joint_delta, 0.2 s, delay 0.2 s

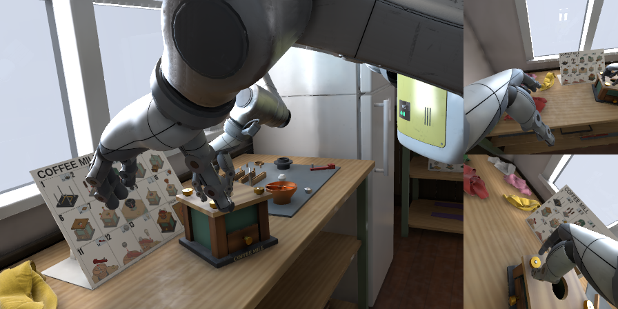R joints 101 45 -118 131 40 -68 128, 565 -67 169, 0 -1 -100, 100 -6 0, 20, tips 14 25 134, 17 76 135, 7 47 80, -11 44 71. L joints 23 79 0 105 110 -67 13, 582 419 342, -9 -50 -86, -94 33 -10, 104, tips 9 10 133, 25 -112 135, 6 -113 135, -11 -113 131. Torso joints 751. Base. Camera 514 845 473, 0 -97 -23, -100 2 -8

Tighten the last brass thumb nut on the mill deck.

R491491488493482503512499t500500500i500500501m499500500r500500500 L499500501500500500500500 B500500500
